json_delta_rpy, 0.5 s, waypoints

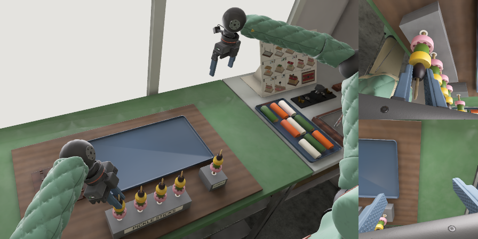R 762 -336 1198, 0 0 -100, 0 -100 0, 110. L 598 288 1038, -39 -31 -87, 62 -78 0, 20. Base. Camera 208 533 1809, 48 -56 -67, -68 -72 12

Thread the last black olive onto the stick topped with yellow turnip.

{"right": {"position": {"x": -0.2, "y": 0.7, "z": 0.4}}, "left": {"position": {"x": 2.6, "y": 2.2, "z": 1.4}, "rotation": {"roll": 0.3, "pitch": 0.0, "yaw": 0.0}, "grip": 0.33}}
